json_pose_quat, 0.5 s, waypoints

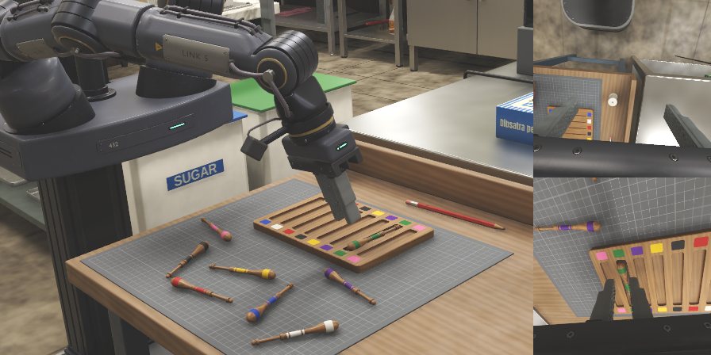R 723 -24 867, 19 22 -96, -98 15 -16, 18. L 405 186 1062, 0 0 -100, 0 100 0, 110. Camera 1479 -739 1318, -74 57 -35, 63 77 -8
{"right": {"position": [0.723, -0.024, 0.867], "rotation": [0.149, -0.653, 0.743, 0.020], "gripper": 0.018}, "left": {"position": [0.405, 0.186, 1.062], "rotation": [0.001, 0.000, -1.000, 0.000], "gripper": 0.110}}

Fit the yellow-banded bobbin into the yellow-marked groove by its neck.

{"right": {"position": [0.660, -0.117, 0.881], "rotation": [0.141, -0.412, 0.900, 0.025]}, "left": {"rotation": [0.000, 0.000, -1.000, 0.000]}}
